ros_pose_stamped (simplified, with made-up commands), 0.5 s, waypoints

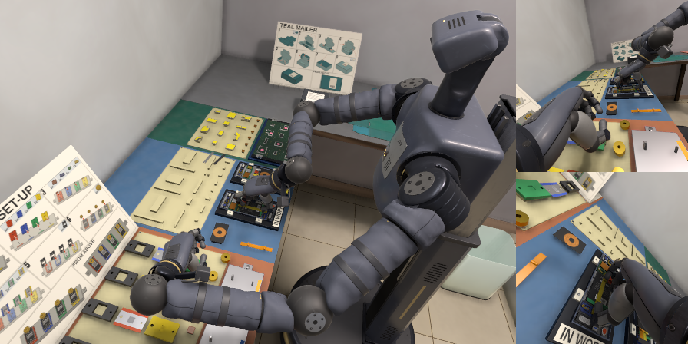R 454 67 11, 3 -9 -100, 100 2 3, 32, tips 15 15 109, 15 80 110, 6 43 72, -10 42 63, -22 41 57. L 519 309 70, -34 -53 -78, -43 82 -38, 4, tips 18 -34 107, 18 -61 108, 6 -43 73, -10 -40 66, -21 -39 59. Base. Camera 330 800 790, 13 -75 -65, -96 -25 10
right_pose: {position: {x: 0.4545, y: 0.0673, z: 0.0109}, orientation: {x: 0.701, y: 0.711, z: -0.023, w: 0.041}}
right_gripper: {position: 0.0320}
right_thumb: {thumb_x: 0.0149, thumb_y: 0.0148, thumb_z: 0.1088}
right_index: {index_x: 0.0152, index_y: 0.0801, index_z: 0.1103}
right_middle: {middle_x: 0.0063, middle_y: 0.0434, middle_z: 0.0724}
right_ring: {ring_x: -0.0098, ring_y: 0.0419, ring_z: 0.0629}
right_little: {little_x: -0.0217, little_y: 0.0406, little_z: 0.0572}
left_pose: {position: {x: 0.5186, y: 0.3086, z: 0.0704}, orientation: {x: 0.170, y: -0.927, z: 0.245, w: 0.226}}
left_gripper: {position: 0.0036}
left_thumb: {thumb_x: 0.0175, thumb_y: -0.0336, thumb_z: 0.1065}
left_index: {index_x: 0.0180, index_y: -0.0613, index_z: 0.1078}
left_middle: {middle_x: 0.0061, middle_y: -0.0430, middle_z: 0.0734}
left_ring: {ring_x: -0.0098, ring_y: -0.0404, ring_z: 0.0661}
left_little: {little_x: -0.0215, little_y: -0.0394, little_z: 0.0594}
base: {forward: 0.0000, left: 0.0000, turn_left: 0.000}

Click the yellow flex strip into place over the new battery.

right_pose: {position: {x: 0.4535, y: 0.0657, z: 0.0062}, orientation: {x: 0.701, y: 0.712, z: -0.028, w: 0.039}}
right_gripper: {position: 0.0362}
right_thumb: {thumb_x: 0.0157, thumb_y: 0.0108, thumb_z: 0.1123}
right_index: {index_x: 0.0152, index_y: 0.0811, index_z: 0.1123}
right_middle: {middle_x: 0.0063, middle_y: 0.0434, middle_z: 0.0725}
right_ring: {ring_x: -0.0098, ring_y: 0.0409, ring_z: 0.0633}
right_little: {little_x: -0.0216, little_y: 0.0396, little_z: 0.0574}
left_pose: {position: {x: 0.5200, y: 0.3088, z: 0.0693}, orientation: {x: 0.170, y: -0.927, z: 0.245, w: 0.227}}
left_thumb: {thumb_x: 0.0176, thumb_y: -0.0336, thumb_z: 0.1064}
left_index: {index_x: 0.0178, index_y: -0.0610, index_z: 0.1078}
left_middle: {middle_x: 0.0058, middle_y: -0.0435, middle_z: 0.0729}
left_ring: {ring_x: -0.0098, ring_y: -0.0401, ring_z: 0.0658}
left_little: {little_x: -0.0214, little_y: -0.0397, little_z: 0.0590}
